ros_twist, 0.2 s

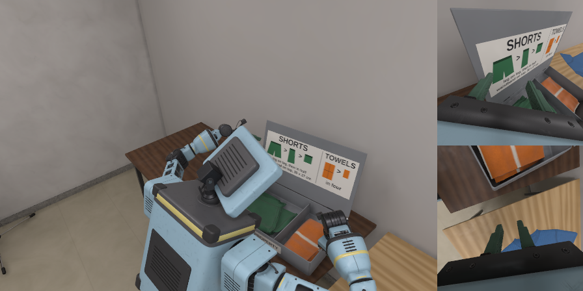R 396 -343 267, 22 3 -97, 96 -18 21, 30. L 692 301 358, 65 -60 -46, -69 -72 -3, 70. Base. Camera -371 -685 1267, 52 67 -53, 75 -66 -9

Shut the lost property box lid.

right_twist: {linear: {x: -0.062, y: -0.067, z: 0.009}, angular: {x: 0.00, y: -0.01, z: -0.11}}
right_gripper: {position: 0.030}
left_twist: {linear: {x: 0.104, y: 0.123, z: 0.061}, angular: {x: -0.48, y: -0.15, z: 0.26}}
left_gripper: {position: 0.070}
cmd_vel: {linear: {x: 0.000, y: 0.000}, angular: {z: 0.00}}
